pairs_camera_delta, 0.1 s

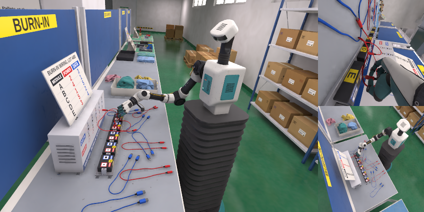R -308 65 1394, -88 46 9, 8 33 -94, 1, tips 16 35 107, 21 55 110, 7 46 62, -10 44 55, -22 42 50. Base. Camera 1619, 8 -89 -44

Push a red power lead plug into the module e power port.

position x=+0 y=+3 z=+2 rotation rx=-0.1 ry=-0.1 rz=+0.2 grip=-1 thumb thumb_x=+2 thumb_y=+10 thumb_z=-5 index index_x=+0 index_y=-10 index_z=-6 middle middle_x=+0 middle_y=+0 middle_z=+0 ring ring_x=+0 ring_y=+0 ring_z=+0 little little_x=+0 little_y=+0 little_z=+0 | base forward=+0 left=+0 turn_left=+0.0
